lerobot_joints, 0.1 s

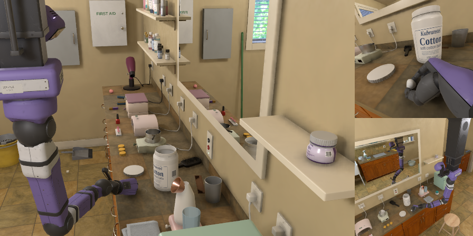R joints 24 2 85 22 -24 59, 495 -302 12, 76 -7 -64, 1 -99 11, 7, tips 19 27 121, 16 65 122, 6 34 81, -8 30 74, -17 31 65. Torso joints 439. Base. Camera -1029 -188 925, 91 -21 -35, -23 -97 0
{"j1.pos": 23.6, "j2.pos": 2.2, "j3.pos": 85.1, "j4.pos": 22.5, "j5.pos": -24.0, "j6.pos": 59.0, "grip.pos": 7, "thumb_x.pos": 19.3, "thumb_y.pos": 27.5, "thumb_z.pos": 121.3, "index_x.pos": 15.8, "index_y.pos": 64.8, "index_z.pos": 122.4, "middle_x.pos": 6.3, "middle_y.pos": 33.6, "middle_z.pos": 81.1, "ring_x.pos": -7.9, "ring_y.pos": 30.1, "ring_z.pos": 73.6, "little_x.pos": -16.6, "little_y.pos": 30.8, "little_z.pos": 64.9, "t1.pos": 439.3, "forward.pos": 0.0, "left.pos": 0.0, "turn_left.pos": 0.0}

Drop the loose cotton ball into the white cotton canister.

{"j1.pos": 23.4, "j2.pos": 1.9, "j3.pos": 85.6, "j4.pos": 22.8, "j5.pos": -24.3, "j6.pos": 59.1, "grip.pos": 0, "thumb_x.pos": 15.8, "thumb_y.pos": 31.9, "thumb_z.pos": 120.3, "index_x.pos": 16.3, "index_y.pos": 60.5, "index_z.pos": 121.7, "middle_x.pos": 6.3, "middle_y.pos": 32.8, "middle_z.pos": 78.4, "ring_x.pos": -7.9, "ring_y.pos": 29.2, "ring_z.pos": 69.6, "little_x.pos": -16.6, "little_y.pos": 30.9, "little_z.pos": 62.6, "t1.pos": 439.1, "forward.pos": 0.0, "left.pos": 0.0, "turn_left.pos": 0.0}
